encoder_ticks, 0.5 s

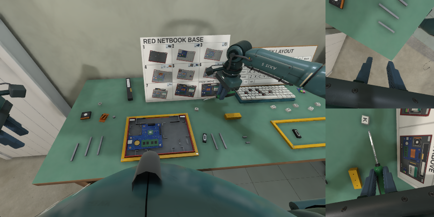R joints 80 49 -84 81 -99 88 116, 533 -317 891, 2 -4 -100, 99 11 1, 16. L joints 99 90 -93 125 -86 96 -37, 324 385 972, 0 1 -100, -95 -32 0, 34. Torso joints 373. Base. Head -5 48. Camera 108 -7 1299, 67 -6 -74, -9 -100 0
2959,2608,1098,2972,927,3053,3364,16,3179,3074,993,3470,1066,3138,1632,34,373,0,0,2048,1992,2594

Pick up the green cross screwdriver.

3027,2601,1045,3226,837,3059,3044,0,3184,3025,998,3457,1108,3156,1722,44,372,0,0,2048,1993,2593
